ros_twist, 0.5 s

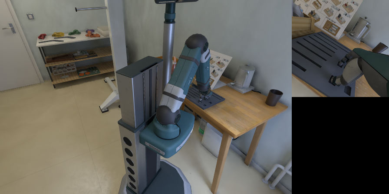R 75 520 772, -22 11 -97, 38 93 2, 29, tips 15 16 125, 15 77 125, 6 43 74. Base. Camera 338 -531 1475, -51 66 -56, 80 60 -2

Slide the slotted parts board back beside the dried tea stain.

twist: {linear: {x: 0.040, y: -0.005, z: -0.001}, angular: {x: -0.03, y: -0.09, z: 0.04}}
gripper: {position: 0.029}
thumb: {thumb_x: 0.000, thumb_y: 0.000, thumb_z: 0.000}
index: {index_x: 0.000, index_y: 0.000, index_z: 0.000}
middle: {middle_x: 0.000, middle_y: 0.000, middle_z: 0.000}
cmd_vel: {linear: {x: 0.000, y: 0.000}, angular: {z: 0.000}}
